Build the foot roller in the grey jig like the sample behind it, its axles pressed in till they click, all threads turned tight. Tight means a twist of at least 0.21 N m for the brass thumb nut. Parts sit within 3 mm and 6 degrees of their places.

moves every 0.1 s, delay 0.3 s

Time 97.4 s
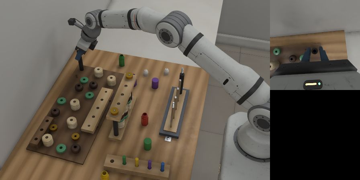C547 R435750537458590511527500596030e531670476

hold
hold
hold
hold
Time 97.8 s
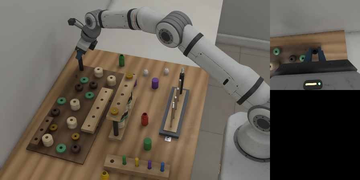C547 R435750537458590511527500596019e531670476

hold
R500494500
R500486500
R500473499500499500500
R501463499500498500500
R504453496500495500500
R508449492500492500500
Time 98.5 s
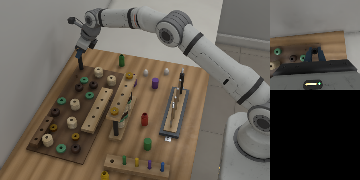C547 R435748537458590511527500596018e531669476

R514451486500490500500
R521457479500488500500
R528466473500485500500
R533474468500483500500
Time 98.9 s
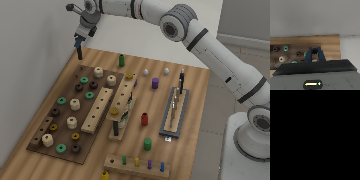C547 R437730535458590509520500598018e534661474

R537483464499482500500
R539489462499483500500
R541494461500484500500
R542495460500484500500
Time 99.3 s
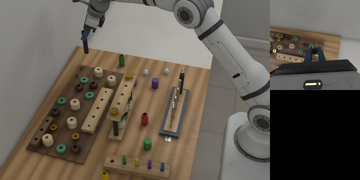C547 R447715525456590500500500600018e545643468

R542496460499484499500
R541496461499484499500
R541496461500483500500
R542496460500483500500
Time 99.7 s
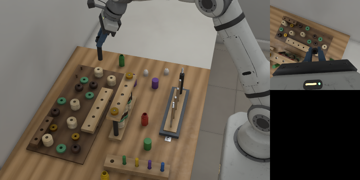C547 R464712509457590490476499597018e558628459

R542495460500484499500
R542496461499484499500
R542496461499484499500
R542496461500484500500
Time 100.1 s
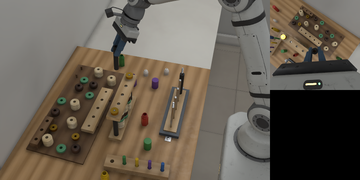C547 R481710492461590480454499589018e570618450

R542495461500484500500
R542496461500484499500
R543499463500484499500
R543501465499486499500
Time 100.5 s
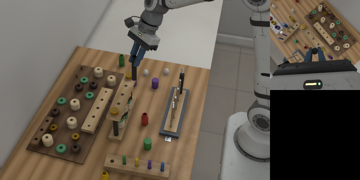C547 R501708474467590471433499574018e585610437

R540504469499492500500
R535506475
R526505483500499499500
R516504491
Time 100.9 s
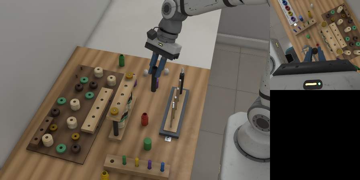C547 R519707459474590465419500559018e598607427

R507502496
R502501499500500500500
hold
hold
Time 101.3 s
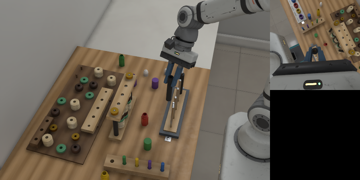C547 R528709453475590465418500558018e603607422

hold
hold
R503500499
R506500498
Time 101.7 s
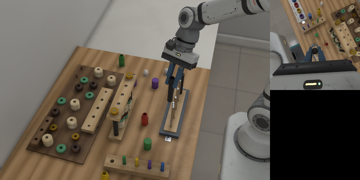C547 R529710452475590465418500558018e603607422

R509501498
R508501498
R505502499
R502503499
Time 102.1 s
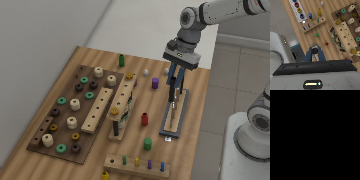C547 R530710452475590465418500558018e604607421

R500505500
R500505500
R500505500
R500504500
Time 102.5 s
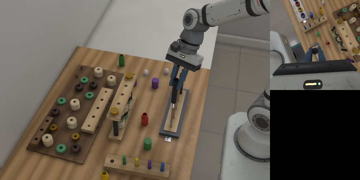C547 R532711451475590465418500558018e605607420

hold
R500501500
hold
hold
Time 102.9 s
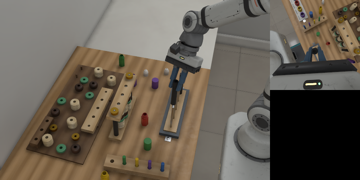C547 R532713452475590465418500558018e604607421

R500505500
R501513500
R500526500
R500536500
R500545500
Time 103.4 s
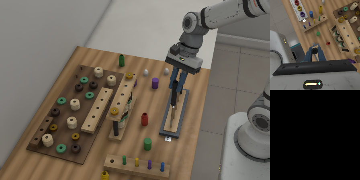C547 R532714451475590465418500558018e604607422

R500548500
R501546500
R501540500
R501529500
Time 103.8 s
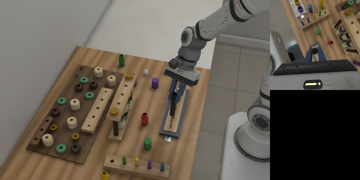C547 R532731451475590464418500558018e595608429

R501518501501500500512
R501507501
R500502500500500500500
hold
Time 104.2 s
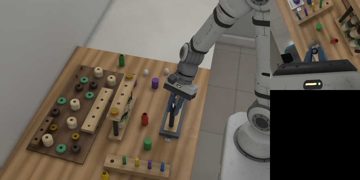C547 R532746451475590464418500558018e582612441

R500499500
hold
hold
hold
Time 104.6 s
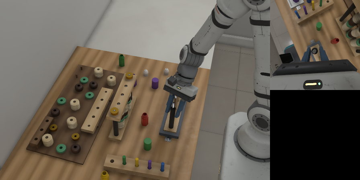C547 R532747451475590465418500558030e580613442

hold
R500500500
hold
R500497500
R500492500
R499481500
R498469500
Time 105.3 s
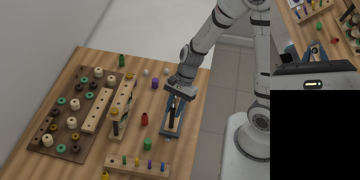C547 R532747452475590465418500558030e581612442

R497459501
R494452501
R488449503
R482450505
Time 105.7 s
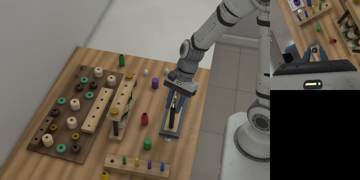C547 R532739452475590465418500558030e587610437

R473459508501499500500
R464474511504497499500
R456492513508495497515
R452508516511493496500
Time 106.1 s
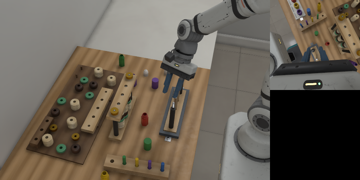C547 R527719453475590465418500558030e598607426

R451516517513492496500
R452519517513491496500
R452519516513491496500
R451519517513492496500
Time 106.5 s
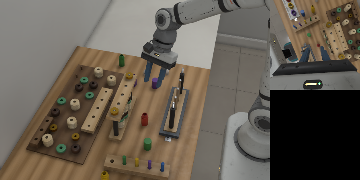C547 R510713458481594473415497552042e589609431

R451518517514492497500
R451518517514492497500
R451518517514492496500
R451518518514492496500
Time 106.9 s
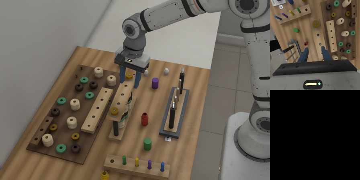C547 R490721465489599490409494540045e569615437

R451518518513491496500
R451517517513491496500
R451518517514491496500
R450518517514492497500
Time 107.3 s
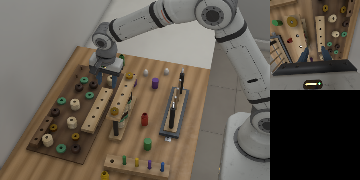C547 R469729472495600509404493528045e550626440

R451518518514492497500
R451518518514491496500
R454521517513491496500
R459525514512492497500
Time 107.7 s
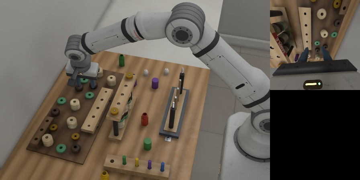C547 R448736479499596527401495515045e532642440

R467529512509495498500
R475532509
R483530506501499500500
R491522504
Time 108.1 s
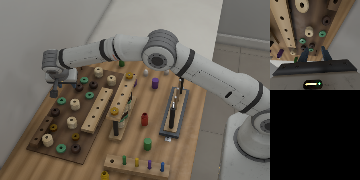C547 R429745485500590544400499502045e516665440

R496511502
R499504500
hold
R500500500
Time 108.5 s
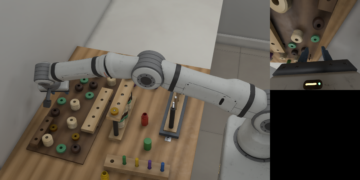C547 R421756488500588548400500500045e510683441

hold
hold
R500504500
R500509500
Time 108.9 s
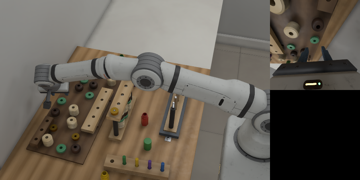C547 R421757488500588548400500500045e510684441

R500518500
R500522500
R500520499
R500514499
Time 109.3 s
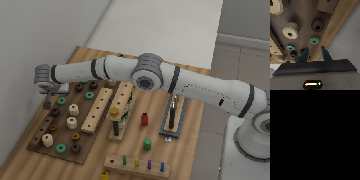C547 R421759488500588548400500500045e509685441

R500506500
hold
hold
R500500500500500500460
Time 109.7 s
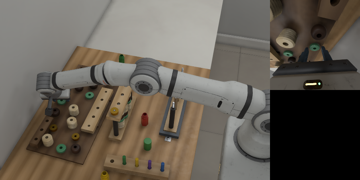C547 R421767488500588548400500500045e508690441

R500500500500500500460
R500500500500500500460
R500499499500500500460
hold
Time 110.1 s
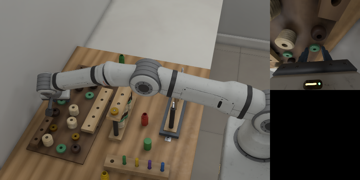C547 R421768488500588548400500500044e508690441

hold
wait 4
R501494500
R501485500500501500500
R503471500500504500500
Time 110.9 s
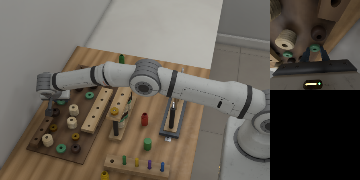C547 R421768488500588548400500500036e508690441

R506459500500507500500
R512450499500509500500
R519449499500511500500
R524456498500512499500
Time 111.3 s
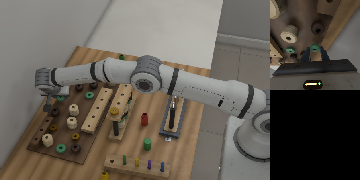C547 R421760488502588548400500504036e509687441

R527466498500514499500
R529475497500517499500
R531479497500519499500
R534483497500520499500
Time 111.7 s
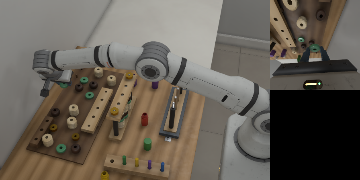C547 R429741487509588547402500520036e513673440

R537486496500520500500
R541489496500520500500
R543491496500520499500
R545493495500520499500
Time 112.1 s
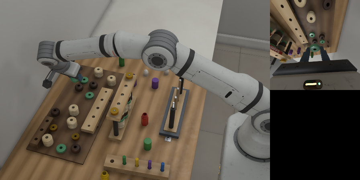C547 R443732486522588543411500545036e518662440

R546494494500519499500
R547494494500519500500
R547495495500520500500
R546495495500520499500
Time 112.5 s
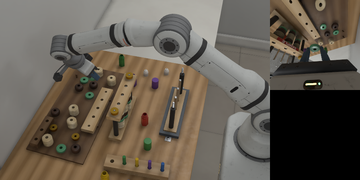C547 R461729484533588535427500569036e526649441

R546495494499520499500
R546495494499520500500
R546495494500520500500
R545495494500520499500
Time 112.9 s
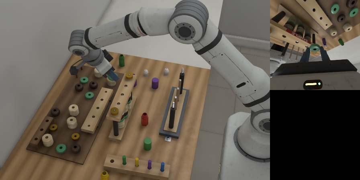C547 R480727482541588525450500586036e536638442

R545495494500520499500
R545495495500520500500
R545494494500520500500
R544495494500520500500
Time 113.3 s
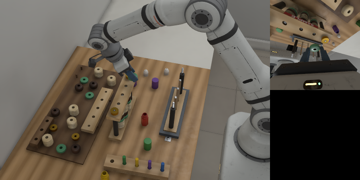C547 R499725480547588511477500597036e546629443

R543497494500519499500
R541501494499519499500
R539506494499518500500
R536514495500512500500
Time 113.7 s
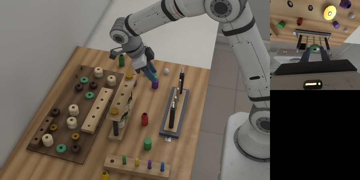C547 R518724477547588498506500600036e559621443

R532519496
R523518497
R514513498
R506507499
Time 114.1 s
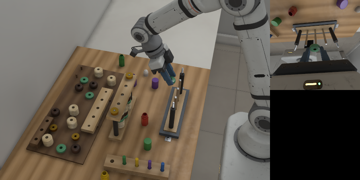C547 R534728475546588487526500596036e568617444

hold
R500500500
hold
hold
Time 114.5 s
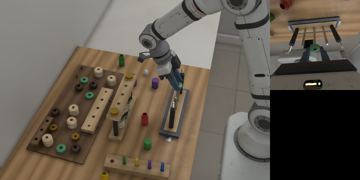C547 R539733475546588488526500597036e569617444

R501503500
R503507499
R502512499
R501516500
R500525500
R500533500
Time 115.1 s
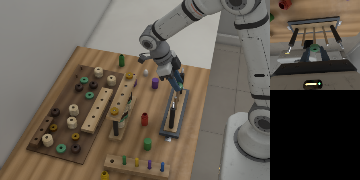C547 R540734474546588487526500597036e569617445

R500540500
R500544500
R500541500
R500534500
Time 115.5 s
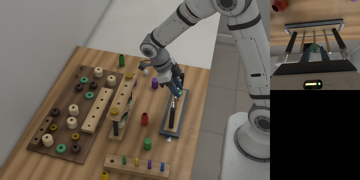C547 R540744474546588487526500597036e563621449

R500523500
R500514500500500500510
R500506500500500500505
R500502500
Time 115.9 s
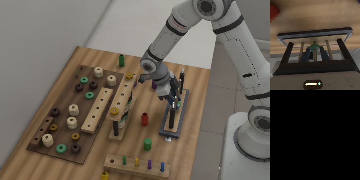C547 R540761474546588487526500597036e553629455

hold
hold
hold
hold
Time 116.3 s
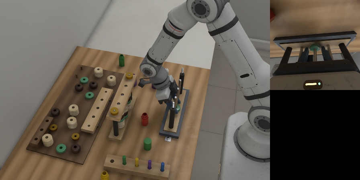C547 R540765474546588487526500597043e550632457

hold
R500494500
R500487500
R499474500
R498463500
R495453501
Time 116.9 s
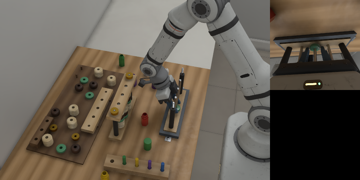C547 R540764475546588487526500597041e551631456

R492448503
R485448504
R477452504
R466463497
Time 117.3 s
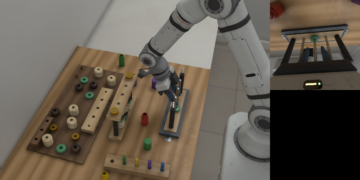C547 R539750475546588488526500597041e559624451

R458474489500501500505
R453487480
R451495475500502500500
R451499472
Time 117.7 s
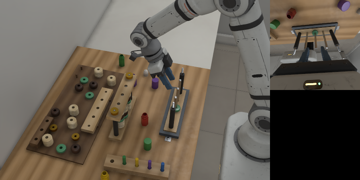C547 R530730475546588488526500597041e564619445

R452499472500502500500
R452499472
R452499472499502500500
R451499472
